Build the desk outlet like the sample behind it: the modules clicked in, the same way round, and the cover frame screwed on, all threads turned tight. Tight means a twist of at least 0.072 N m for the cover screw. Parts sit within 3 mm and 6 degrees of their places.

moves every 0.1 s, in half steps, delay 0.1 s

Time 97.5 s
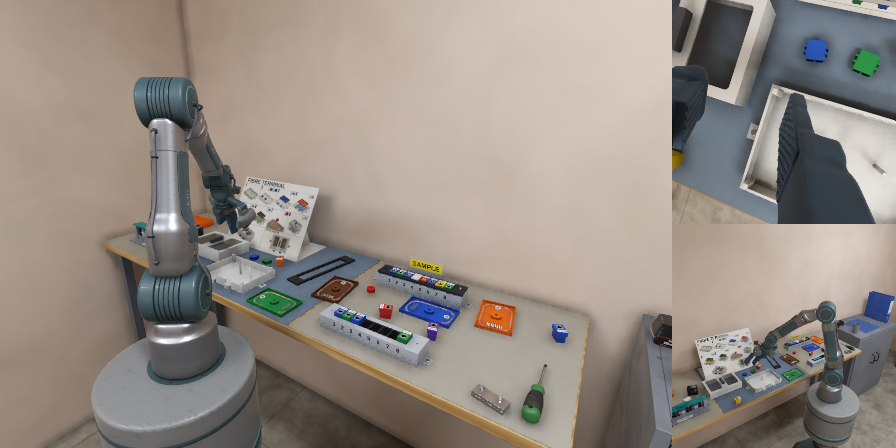C519 R401615570499586550579532447053e407503458

B525559499
B526560500
B525558500
B522552500
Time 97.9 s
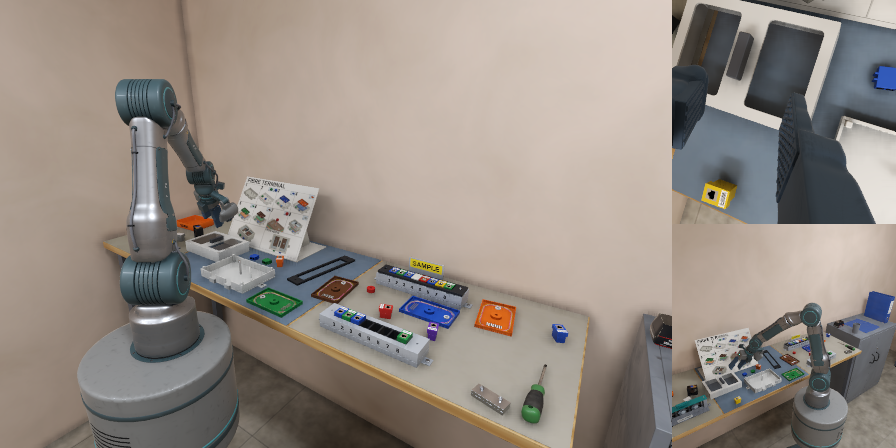C519 R385615586499586550579532447053e388503476

B518543500
B514532500
R504496496 B508519500
hold
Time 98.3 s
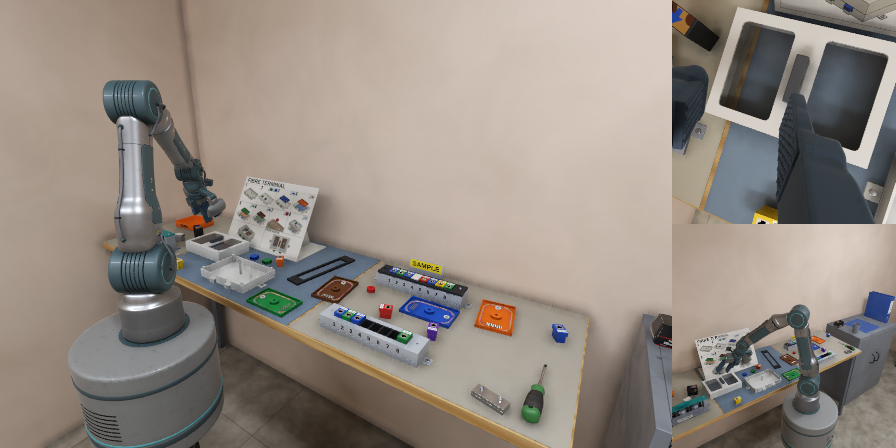C519 R373615597499587550579531447053e377503487

hold
hold
hold
hold
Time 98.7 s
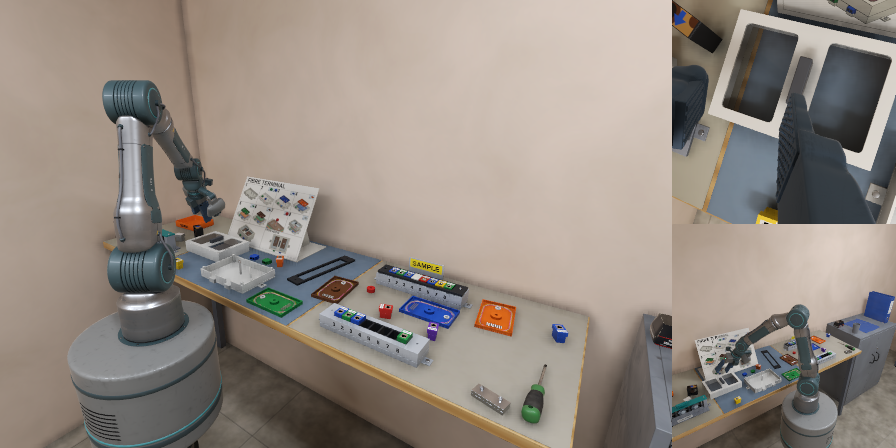C519 R374615597499586550579532447053e377503487

hold
hold
R487492509
R469488525
R447488546508496500500
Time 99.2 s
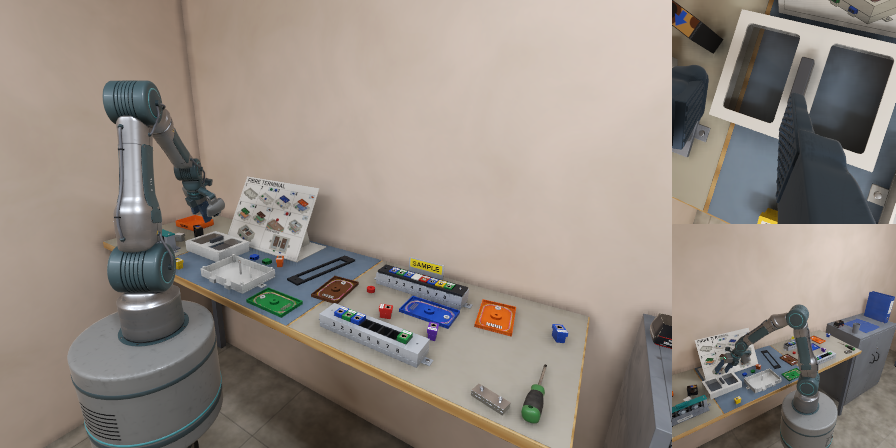C519 R372614598499586550579532447053e376503489

R430488560517490504500
R415490573525484504500
R407492582525480504500
R402498582507476499500
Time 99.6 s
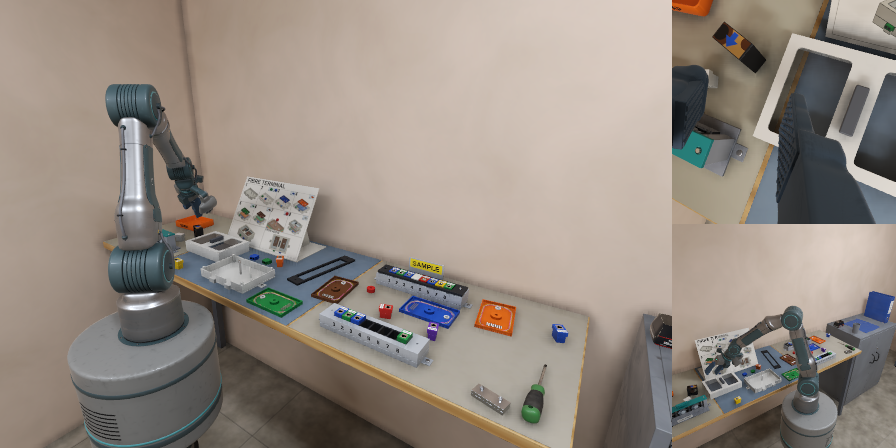C519 R357613612494580560582539457053e372506498

R403504577483476496500
R412516566466478491500
R425526554456480488500
R446536538448484486500
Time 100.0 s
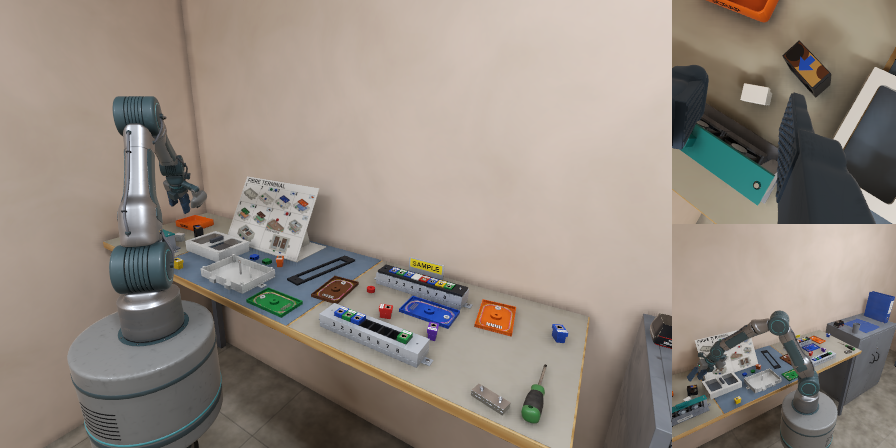C519 R338615627489588546589529466053e364517517

R461542526445488485500
R475554513450490485500
R483560505456492487500
R493556498471494491500
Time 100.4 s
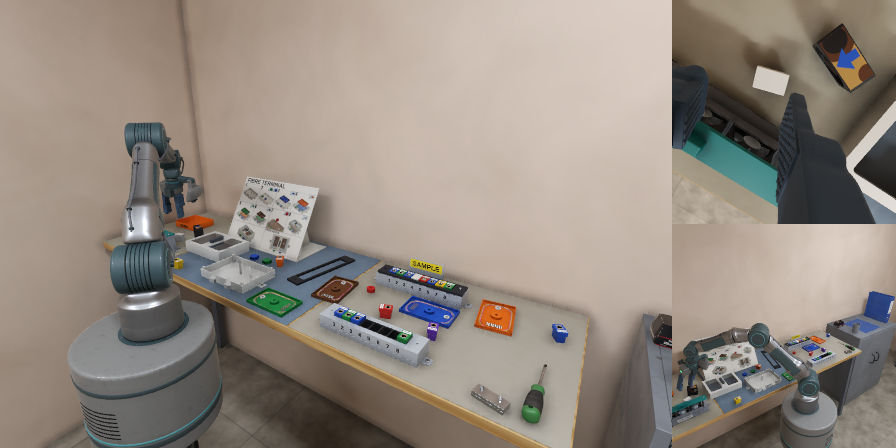C519 R330628633498600507595504468053e356538539

R501546496486496496500
R503524495
hold
hold
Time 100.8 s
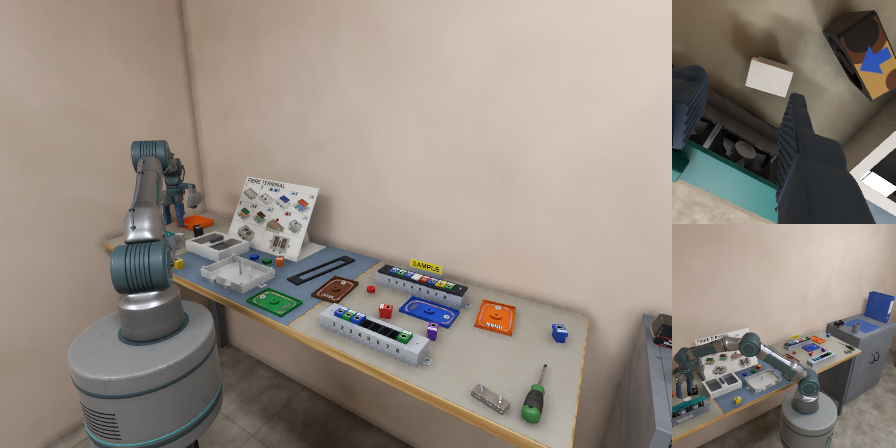C519 R330634633500600500595500469053e355544543

hold
hold
R501462497
R503426497
R503402495500500500500
